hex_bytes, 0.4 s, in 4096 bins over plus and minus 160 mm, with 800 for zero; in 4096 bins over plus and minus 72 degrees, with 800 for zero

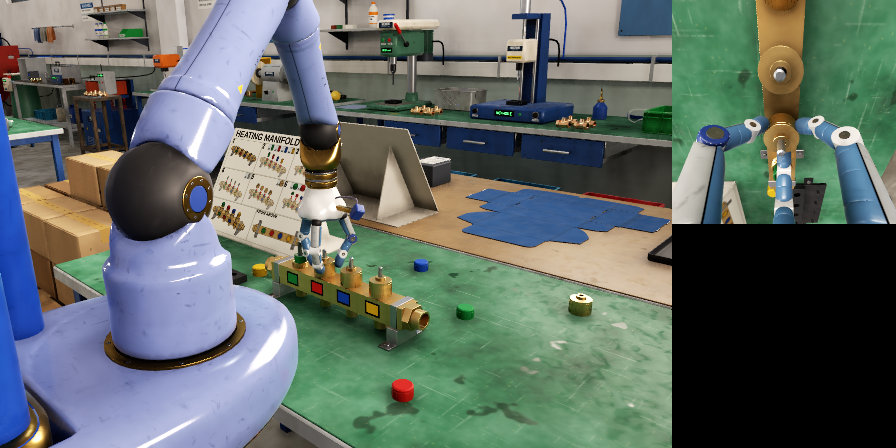R -35 409 1065, -1 100 -1, -96 -1 -27, 35, tips 0 -28 147, 20 11 147, -22 13 146. Base. Camera 506, -1 30 95, 100 3 0

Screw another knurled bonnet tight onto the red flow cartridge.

7FF7FF7FA7FF7FE8E3DD880082E7E67C97D87D88327E57D9800800800
